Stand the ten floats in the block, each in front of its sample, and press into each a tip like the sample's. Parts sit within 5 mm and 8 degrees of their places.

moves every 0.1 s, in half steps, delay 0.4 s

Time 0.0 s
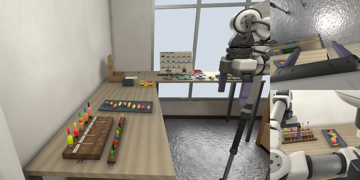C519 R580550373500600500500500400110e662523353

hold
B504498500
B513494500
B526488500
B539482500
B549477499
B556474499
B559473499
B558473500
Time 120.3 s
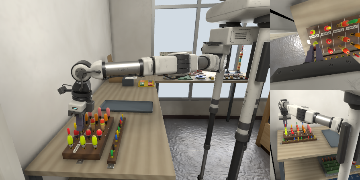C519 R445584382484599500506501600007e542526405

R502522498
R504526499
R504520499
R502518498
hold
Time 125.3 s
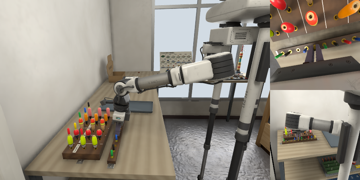C519 R478607406483599500506501600007e572525384

R471430491
R450442485
R429458477
R415470475
R408476472
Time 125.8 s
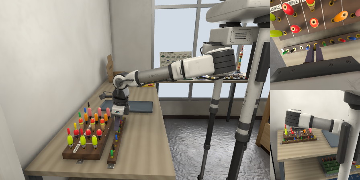C519 R476596405483599500506501600007e571519385

R413480475
R427484477
R450492483
R471502489
R487508496
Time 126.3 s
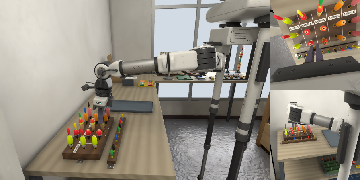C519 R459587400484599500506501600007e558520393

hold
R500504500
R500502500
hold
hold
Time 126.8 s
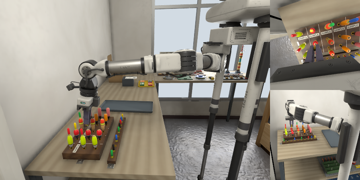C519 R447586396484599500506501600007e547523401

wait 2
R500504500
R498510502
R498516502
R500516502
R500516500
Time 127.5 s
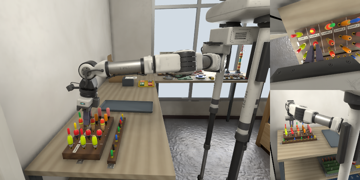C519 R447586396484599500506501600007e547524401

R500518498
R500522500
R500524500
R500520500
hold
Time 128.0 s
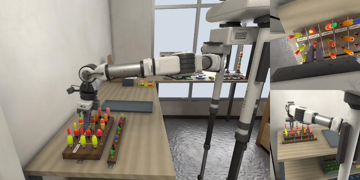C519 R447590396484599500506501600007e546526401

R500518498
hold
R500516498500500498510
R500510500
R500502500500500498513
R500500500
hold
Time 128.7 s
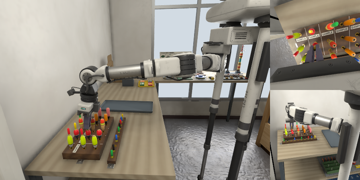C519 R447591396483599500506501600007e546527401

hold
hold
R500496498
R500488500
R502470500
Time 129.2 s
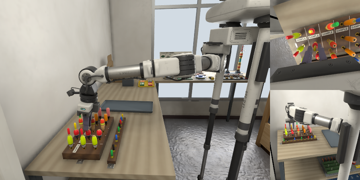C519 R447592396484599500506501600020e546526401

R505454505
R524450514
R542458526
R561480533
R570502539
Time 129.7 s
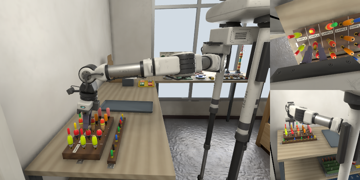C519 R447587396484599500506501600020e547523401

R576530542
R578550544
R576566544
R570570541
R551562531502500500500
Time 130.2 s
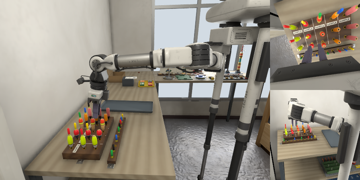C519 R460582404484599500506501600020e561516392

R533556520
R515552509
R506552503
R500540500
R500524500
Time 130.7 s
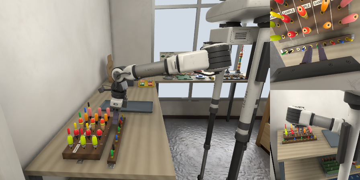C519 R477597413483599500506501600020e570520386

R500510500
hold
hold
hold
hold
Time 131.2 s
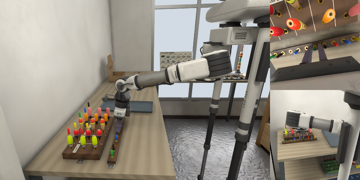C519 R478607414483599500506500600020e570524385

R500500500500500500479
hold
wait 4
R500498500
R500494500
R500480500
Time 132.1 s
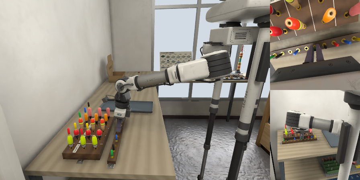C519 R478607414483599500506500600007e570524385

R500460500
R494438499
R482420499
R460412497
R438414495
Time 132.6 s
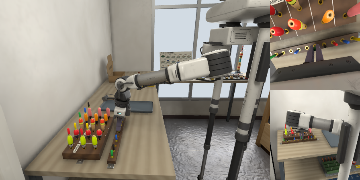C519 R478603414483599501506500600007e570522385

R418430494
R406450492
R408474492
R420490492
R442502494
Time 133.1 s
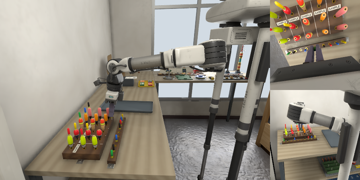C519 R466583413484599501506500600007e563515391

R466508496
R486510498
R496508497
hold
hold
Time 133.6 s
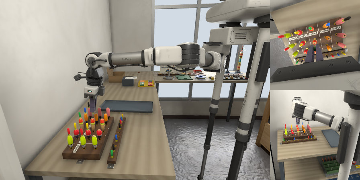C519 R449580412484599501506500600007e549517400

R500502500
hold
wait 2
R500506500
R500510500
R500516500
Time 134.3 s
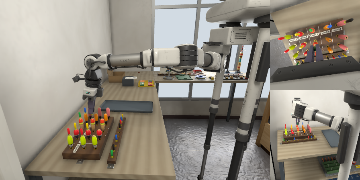C519 R448581411484599501506500600007e548519401

R500516500
R500516500
R500516500
R498522500
R496526499
R496520499
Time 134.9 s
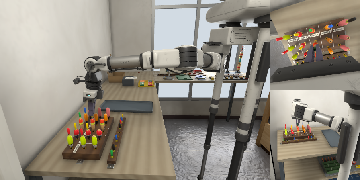C519 R448584411483599500506500600007e547520401

hold
hold
R498510500500500498510
R498502500500500498513
R498500500
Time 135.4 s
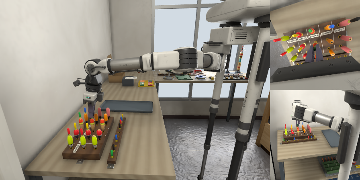C519 R448586411483598500506500600007e547521401

hold
hold
hold
R500492500
R502482500
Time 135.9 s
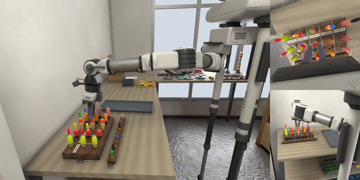C519 R447586411484599501506500600020e547521402

R504468503
R507462507
R517476517
R532498528
R550514541
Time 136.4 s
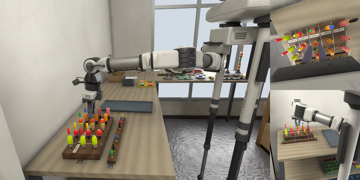C519 R448584411484599501506500600020e547521402

R562520553
R572524561
R574526564
R574526562
R571528561
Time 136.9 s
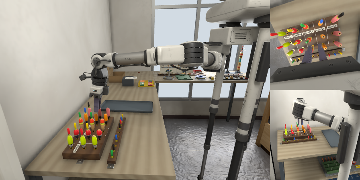C519 R456581418483599500506501600020e552516398

R560532551
R546538541
R528552525
R516566515
R505570505
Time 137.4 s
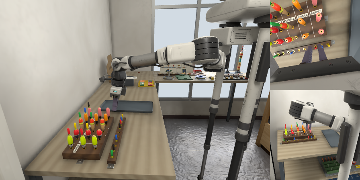C519 R475589435483599500506501600020e562512392

R502562500
R500542500
R500522500
R500508500
hold
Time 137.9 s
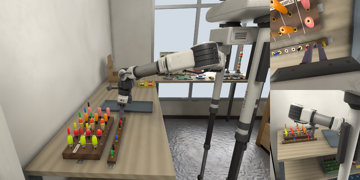C519 R479603439483599501506500600020e561517391

hold
hold
hold
R500500500498500500479
hold
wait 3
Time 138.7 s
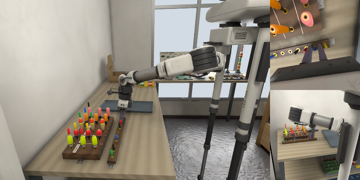C519 R479607439483599501506500600020e560520391

hold
R500496500
R500490500
R498472500
R496450499
R487434494
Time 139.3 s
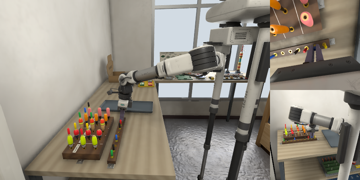C519 R479607439484599500506501600007e560520391

R470428487
R447434479
R428448473
R416460469
R411468466
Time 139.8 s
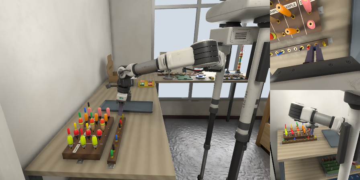C519 R477594437483599500506501600007e561514392

R416470469
R428476473
R449486481
R470498487
R487504494
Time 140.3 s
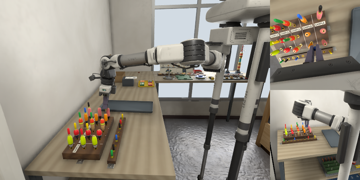C519 R456583430484599500506501600007e550515400

R494506497
hold
hold
hold
hold
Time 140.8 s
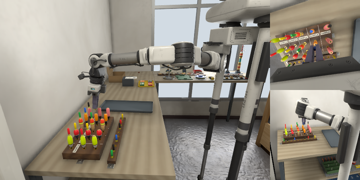C519 R449582427484599500506501600007e545517404

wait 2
R500504500
R500510500
R500514500
R500516500
R500516500
R500518500
R502522498
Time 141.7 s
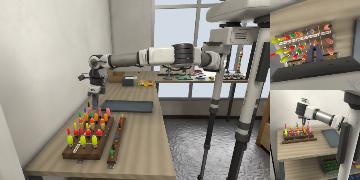C519 R449584427484599500506501600007e545518404

R503526496
R501520496
hold
hold
R500510498500498498510
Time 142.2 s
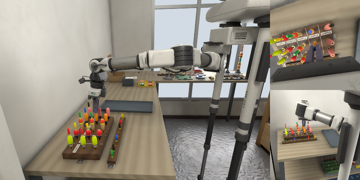C519 R449587427483599500506501600007e545519404

R500502498500498498513
R500500500
R500500500
hold
hold
R500494500
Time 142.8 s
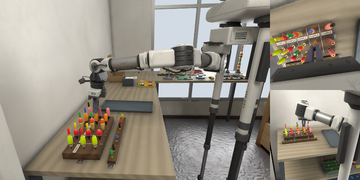C519 R449587426483599500505501600008e545519404

R504486499
R517474497
R533470496
R554480493
R568502492
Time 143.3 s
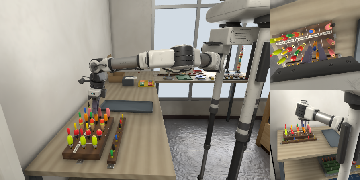C519 R449587426484599500505501600020e545519404

R577528489
R577548489
R577560489
R571560490e555522463
R554554493e541522473
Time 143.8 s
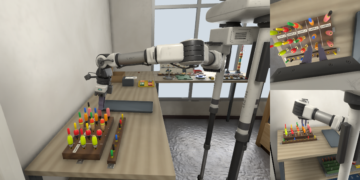C519 R461583425483599500505501600020e557514395

R531550495
R514550498
R504552499
R500538500
R500524500
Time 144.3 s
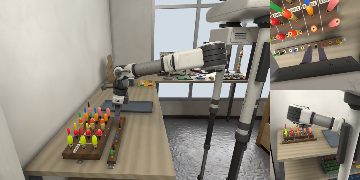C519 R477597422483599500505501600020e568518387

R500510500
hold
hold
hold
hold
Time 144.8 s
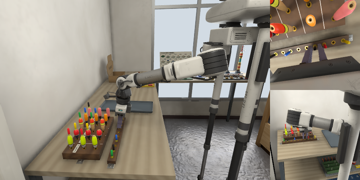C519 R479607422484599500505501600020e567522387

R500500500500502500479
hold
hold
hold
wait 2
R500496500
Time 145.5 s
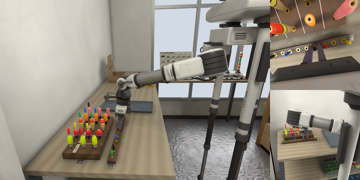C519 R479607422484599500506501600008e567523387

R500488500
R498472500
R496448501
R486432510
R470426523
R449432536
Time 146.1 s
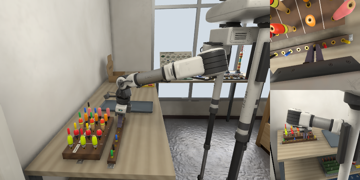C519 R479606422484599500506501600007e567522387

R433446545
R424458552
R419464555
R424468552
R433472545
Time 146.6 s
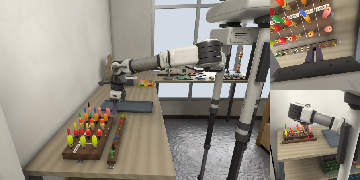C519 R471589427484599500506501600007e563515391

R451482534
R470496521
R486506508
R496506501
hold
